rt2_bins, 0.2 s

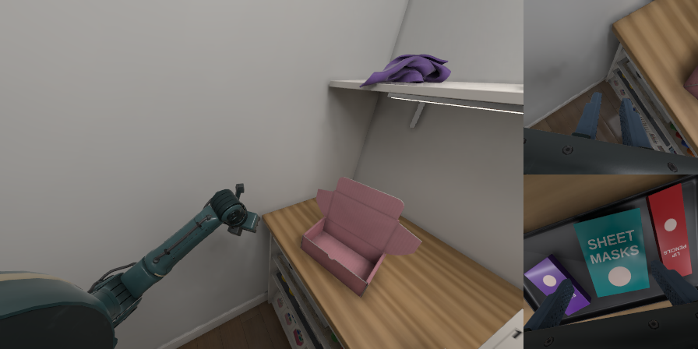R 334 -675 64, 0 1 -100, -80 -60 0, 101. L 498 212 131, 50 -1 -87, -3 -100 0, 25. Base. Head 19 31. Camera 114 29 591, 81 28 -51, 32 -95 0

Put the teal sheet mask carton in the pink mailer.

0 126 124 125 128 128 128 20 128 128 128 128 128 128 197 128 128 128 128 128
